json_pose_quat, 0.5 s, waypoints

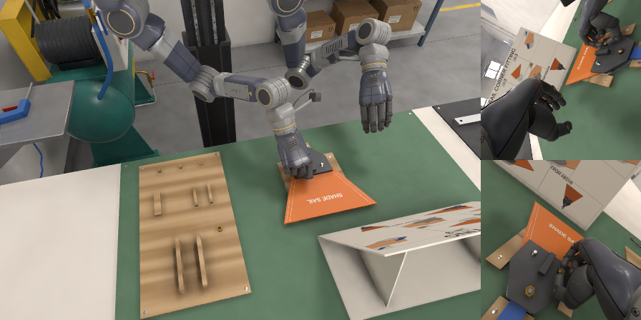R 449 172 10, -1 14 -99, 99 12 1, 6, tips 19 32 106, 18 63 107, 6 43 66, -9 40 59, -22 41 54. L 400 377 96, 33 18 -93, -83 52 -20, 30, tips 15 -24 125, 21 -69 126, 4 -69 125, -12 -70 122, -27 -72 109. Base. Camera 909 -79 699, -61 11 -78, 22 98 -3
{"right": {"position": [0.449, 0.172, 0.010], "rotation": [0.050, -0.660, -0.748, -0.050], "gripper": 0.006, "thumb": [0.019, 0.032, 0.106], "index": [0.018, 0.063, 0.107], "middle": [0.006, 0.043, 0.066], "ring": [-0.009, 0.040, 0.059], "little": [-0.022, 0.041, 0.054]}, "left": {"position": [0.400, 0.377, 0.096], "rotation": [0.193, -0.489, 0.851, -0.007], "gripper": 0.030, "thumb": [0.015, -0.024, 0.125], "index": [0.021, -0.069, 0.126], "middle": [0.004, -0.069, 0.125], "ring": [-0.012, -0.070, 0.122], "little": [-0.027, -0.072, 0.109]}, "base": [0.000, 0.000, 0.000]}

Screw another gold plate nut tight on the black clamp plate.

{"right": {"position": [0.451, 0.172, 0.011], "rotation": [0.036, -0.479, -0.875, -0.062], "gripper": 0.000, "thumb": [0.020, 0.050, 0.098], "index": [0.021, 0.047, 0.099], "middle": [0.006, 0.043, 0.069], "ring": [-0.010, 0.040, 0.061], "little": [-0.020, 0.039, 0.055]}, "left": {"rotation": [0.193, -0.489, 0.851, -0.006], "middle": [0.004, -0.069, 0.126]}}
